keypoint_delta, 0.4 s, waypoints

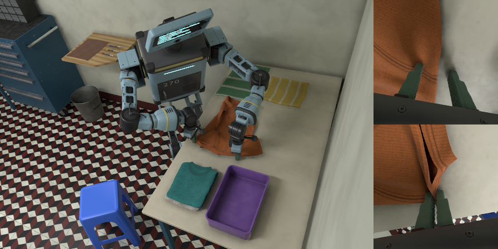R -134 1323 1188, 3 100 4, -48 5 -88, 6. L 100 1324 1058, 1 100 5, -28 5 -96, 42. Base. Camera 2118, -10 70 70, 99 13 0

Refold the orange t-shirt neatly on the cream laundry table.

R500503499500500505496500497 L500502500503500509497501490 B500500500
